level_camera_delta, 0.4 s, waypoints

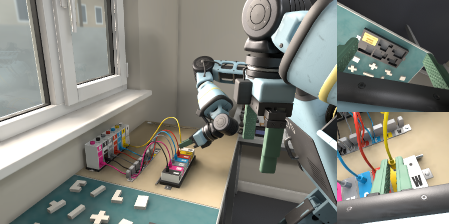R 64 444 928, -72 57 39, 48 0 88, 11. L 152 185 382, -1 100 0, -7 0 -100, 110. Base. Camera 526, 0 31 95, 100 -1 0

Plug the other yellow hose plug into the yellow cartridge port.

R499516499500500500489 L500500500500500499500 B499500500
